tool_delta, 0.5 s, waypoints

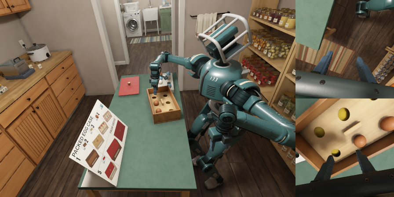R -9 703 1066, -3 100 0, -20 0 -98, 56. L 268 660 481, 0 100 0, 99 0 14, 60. Base. Camera 839, -6 58 81, 99 10 0

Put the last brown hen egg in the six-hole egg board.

R488306514503491533500 L500500500 B500500500
